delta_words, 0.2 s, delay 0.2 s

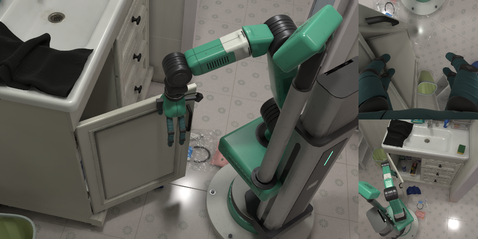R 34 1103 838, -3 100 -1, 26 0 -97, 116, tips 19 -66 146, 18 66 146, -18 65 146, -18 -64 147. Camera 1761, 4 79 62, 100 -6 0

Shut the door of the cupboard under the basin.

R left 43 away 77 tipnear 2 cw 12 tipleft 10 close 1t500501500i500501500m500500500r500498499
